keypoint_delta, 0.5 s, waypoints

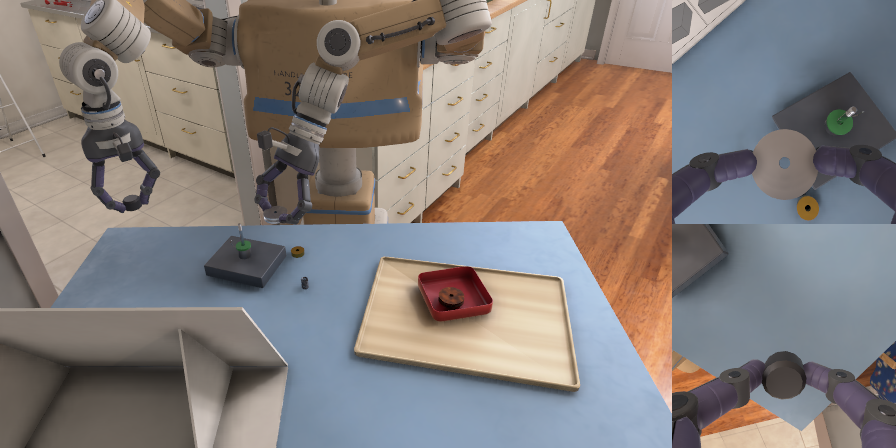R -381 458 768, 0 100 0, -84 0 -55, 22, tips 0 -20 145, 0 19 146. L -132 487 739, -42 83 -37, -66 0 75, 34, tips 0 26 130, 0 -25 130. Base. Camera 609, -3 56 83, 100 5 0

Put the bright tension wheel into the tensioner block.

R499500500488501493513501509t500515494i500477490 L439506505499499521463500534t500487494i500518493 B500500500
